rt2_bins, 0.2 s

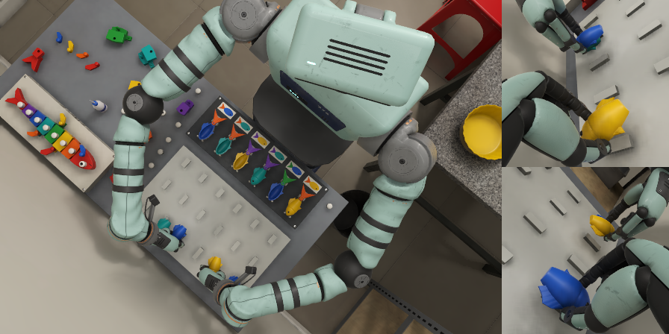R 604 -42 864, 0 0 -100, 0 100 0, 15, tips 13 18 105, 12 56 105, 6 37 57. L 602 101 863, 0 0 -100, -37 93 0, 15, tips 13 -19 104, 13 -56 105, 6 -37 57. Base. Camera 368 40 1838, -7 -6 -100, -66 75 0

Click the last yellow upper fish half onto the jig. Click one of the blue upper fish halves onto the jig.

0 99 110 131 128 128 128 252 128 128 128 128 128 128 128 128 128 100 110 130 130 128 117 253 128 128 128 128 128 128 128 128 128 128 128 128
